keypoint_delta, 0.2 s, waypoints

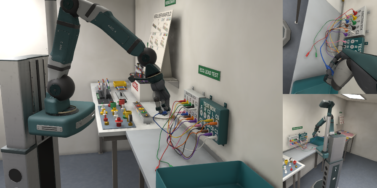R 87 331 1093, 7 80 -60, 56 47 69, 0, tips 18 36 106, 19 56 108, 7 45 63. Base. Camera 575, 0 22 98, 100 0 0

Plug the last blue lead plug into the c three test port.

R516495518514495495509497497t501508496i501492495m500500499
